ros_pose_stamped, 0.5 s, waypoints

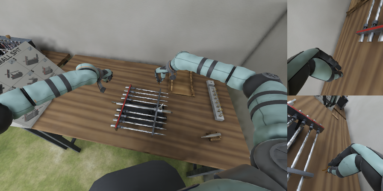R 574 -248 127, 0 0 -100, 78 63 0, 0, tips 12 32 104, 18 42 105, 3 44 105. L 638 46 137, 34 11 -93, -66 73 -16, 3, tips 13 -32 105, 18 -47 105, 3 -47 105. Base. Camera 111 -22 613, 60 -17 -78, -25 -97 2
right_pose: {position: {x: 0.5735, y: -0.2482, z: 0.1274}, orientation: {x: -0.432, y: -0.902, z: 0.001, w: 0.002}}
right_gripper: {position: 0.0000}
right_thumb: {thumb_x: 0.0122, thumb_y: 0.0318, thumb_z: 0.1045}
right_index: {index_x: 0.0179, index_y: 0.0418, index_z: 0.1053}
right_middle: {middle_x: 0.0034, middle_y: 0.0443, middle_z: 0.1052}
left_pose: {position: {x: 0.6382, y: 0.0458, z: 0.1368}, orientation: {x: -0.367, y: 0.913, z: -0.013, w: 0.180}}
left_gripper: {position: 0.0028}
left_thumb: {thumb_x: 0.0128, thumb_y: -0.0317, thumb_z: 0.1047}
left_index: {index_x: 0.0178, index_y: -0.0467, index_z: 0.1050}
left_middle: {middle_x: 0.0034, middle_y: -0.0475, middle_z: 0.1051}
base: {forward: 0.0000, left: 0.0000, turn_left: 0.000}

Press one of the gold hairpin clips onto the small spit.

right_pose: {position: {x: 0.5922, y: -0.1301, z: 0.1387}, orientation: {x: -0.274, y: -0.962, z: -0.002, w: 0.000}}
right_gripper: {position: 0.0004}
right_thumb: {thumb_x: 0.0141, thumb_y: 0.0425, thumb_z: 0.1006}
right_index: {index_x: 0.0174, index_y: 0.0396, index_z: 0.1036}
right_middle: {middle_x: 0.0037, middle_y: 0.0411, middle_z: 0.1036}
left_pose: {position: {x: 0.6382, y: 0.0461, z: 0.1367}, orientation: {x: -0.367, y: 0.913, z: -0.013, w: 0.180}}
left_gripper: {position: 0.0032}
left_thumb: {thumb_x: 0.0136, thumb_y: -0.0317, thumb_z: 0.1046}
left_index: {index_x: 0.0178, index_y: -0.0468, index_z: 0.1050}
left_middle: {middle_x: 0.0033, middle_y: -0.0468, middle_z: 0.1055}
base: {forward: 0.0000, left: 0.0001, turn_left: 0.000}
